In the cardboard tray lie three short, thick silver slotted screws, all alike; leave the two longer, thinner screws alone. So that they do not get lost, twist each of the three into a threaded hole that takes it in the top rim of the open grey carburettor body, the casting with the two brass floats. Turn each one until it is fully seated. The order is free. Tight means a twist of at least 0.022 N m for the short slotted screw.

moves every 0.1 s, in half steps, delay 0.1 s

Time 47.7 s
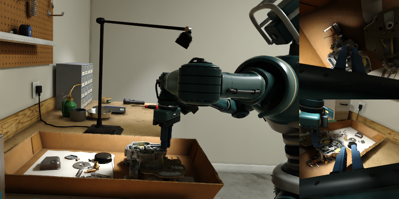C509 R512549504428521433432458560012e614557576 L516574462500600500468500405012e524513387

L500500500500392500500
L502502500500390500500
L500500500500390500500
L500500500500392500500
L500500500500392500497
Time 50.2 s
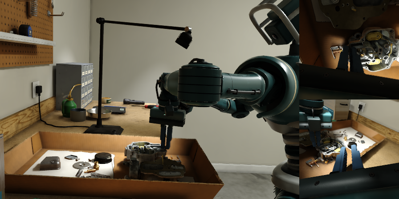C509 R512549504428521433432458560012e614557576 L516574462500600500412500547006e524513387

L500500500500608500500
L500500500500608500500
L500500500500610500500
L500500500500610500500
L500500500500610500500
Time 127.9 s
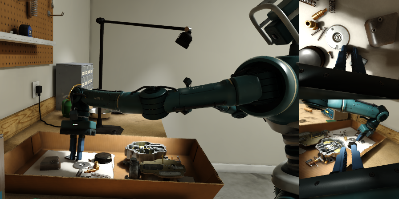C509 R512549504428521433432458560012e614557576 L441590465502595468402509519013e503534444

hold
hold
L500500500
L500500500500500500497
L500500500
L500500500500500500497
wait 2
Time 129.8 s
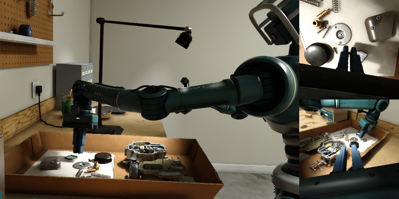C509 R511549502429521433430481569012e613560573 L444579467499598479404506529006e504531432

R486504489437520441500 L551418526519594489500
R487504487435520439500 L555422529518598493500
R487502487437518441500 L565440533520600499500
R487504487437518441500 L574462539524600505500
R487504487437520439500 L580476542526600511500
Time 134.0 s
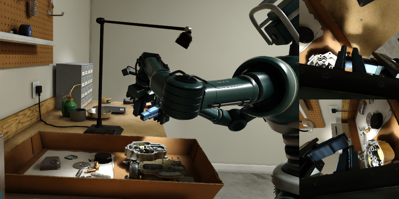C509 R493554486428521434499595531003e600566546 L490552491485588544572479566014e517521396

L502480490
R500500500504498504500 L507462482
R500500500529492527500 L511462476
R500500500554484551500 L513470477
R500500498563480559500 L515488481
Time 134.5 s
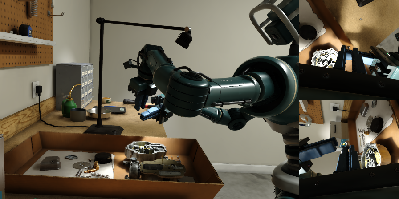C509 R493554486428521433479584549003e600564549 L493545486485588544572479566014e520518392

R500502500565480561500 L515504483
R500502502567480563500 L513510487
R500500500567480563500 L513510489
R500500500565480561500 L508508492
R500500500565480561500 L506504496
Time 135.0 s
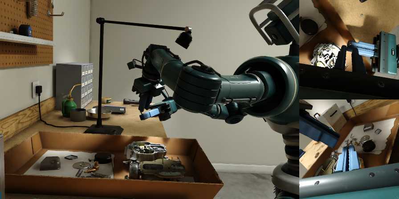C509 R493554486428521433435515574003e599558555 L496546483485588544572479566014e524515388

R500500500567480563500
R502500500561482559500
R502500500536488536500
R500500500513496513500
hold
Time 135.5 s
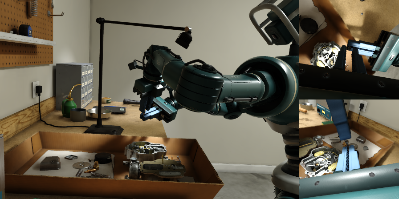C509 R493554486428521433432458560003e598555558 L496547482485588544572479566014e524515387

hold
L498506502
L498514504
L498516506
L498514506
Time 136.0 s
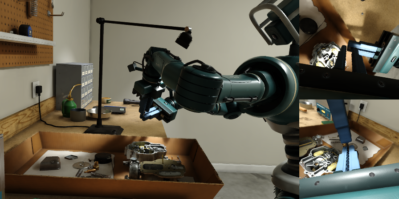C509 R493554486428521433432458560003e598555558 L496549483485588544572479566014e524515388

hold
hold
L500500500500500500496
hold
L500500500500500500497
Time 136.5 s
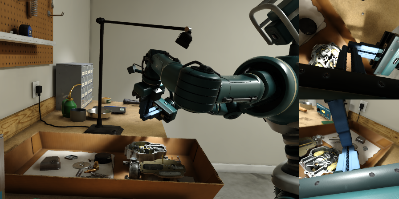C509 R493554486428521433432458560003e598555558 L496550484485588544572479566010e523516388

hold
L500500500500500502497
hold
hold
hold
R500500500500500500510
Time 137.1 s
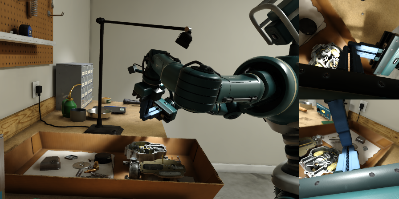C509 R493554486428521433432458560003e598555558 L496550484484588544572480566006e523516388

R500500500500500500509
hold
hold
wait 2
R523494523 L500492494498500498500
R546488544 L501488488494500498500
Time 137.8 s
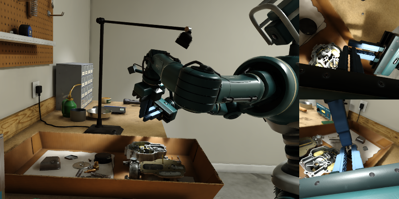C509 R494554487428521433432458560012e599555560 L496550483484588544572480566006e523516388

R556484553 L498496492490500498500
R556484551 L496508496490498496500
R554486551 L494514498490488492500
R554484551 L494514498491474486500
R554484549 L494514498495446476500
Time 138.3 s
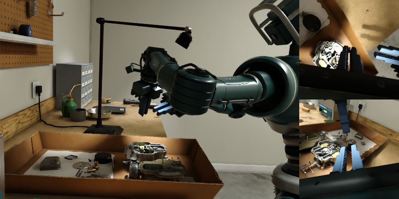C509 R509550501428521434432457560012e613557575 L495551482487593536566481573006e520519392

R550486546 L494514496499418468500
R531492527 L494514496500404466500e485504515
L494514498499402468500
L494512498499402470500
R498500500 L496514496497400472500
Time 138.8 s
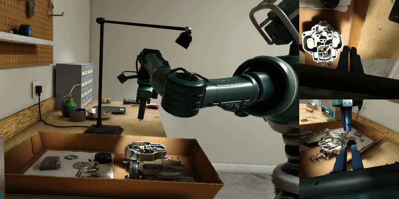C509 R518547509428521434432457560012e620556581 L493554481491596526487473595006e516521397

L494512496497398474500
L494514498497400476500
L494514498497400478500
L494514496495398480500
L496512496493398482500
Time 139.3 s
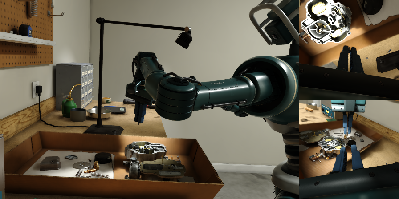C509 R518547509428521434432458560012e620556581 L492558480494599515410488541006e513524402

L496512498493398484500
L494512498493398488500
L494514496492398490500e491500518
L494514498492398492500
L494514498492398494500
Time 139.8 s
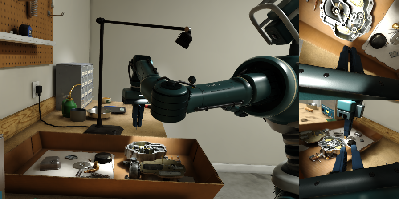C509 R518547509428521434432458560012e620556581 L490561479498600504415501448006e510526407

L496518498494398496500
L496520498496396498500
L498518498500396500500
L498516500500398500500
L498514500500396500500
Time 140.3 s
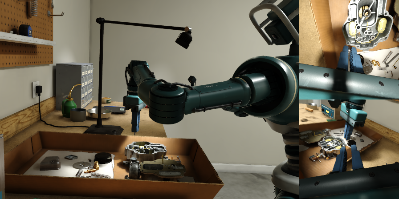C509 R518547509428521433432457560012e620556581 L489566478500600500496500400006e510528409

L498512500500400502500
L498512500500414502500
L498512500502434500500
L500506500502464500500
L500502500500488500500
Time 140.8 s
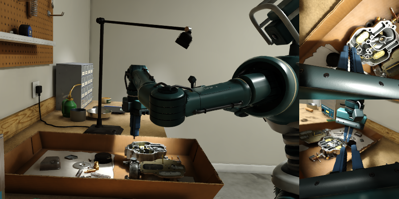C509 R518547509428521433432458560012e620556581 L489570478500600500567500426006e510529408

L500500500
hold
L500500500
L504504506
L506508510
L504508506
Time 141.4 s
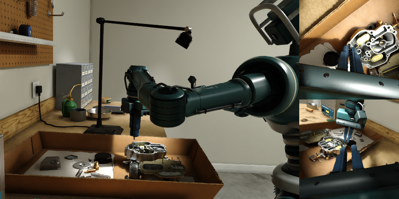C509 R518547509428521433432458560012e620556581 L489570479500600500569500428006e510530409

L500504500
L498502498
L498502498
hold
hold
